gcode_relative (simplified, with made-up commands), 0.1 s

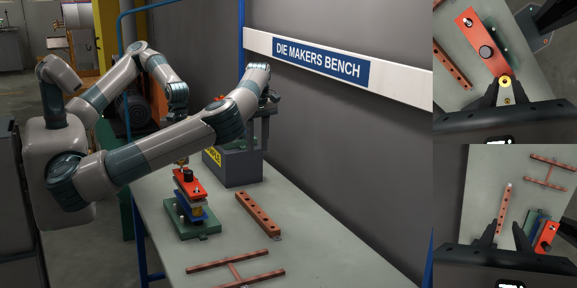R 683 -87 278, 0 -1 -100, -99 -12 0, 43. L 460 97 199, 0 0 -100, -91 41 0, 33. Base. Camera 90 -1334 832, 31 88 -36, 94 -34 -2

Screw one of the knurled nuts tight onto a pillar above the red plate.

T2 G91 G1 X-0.2 Y0.3 Z-3.9 A0.0 B0.0 C0.0 S0.1
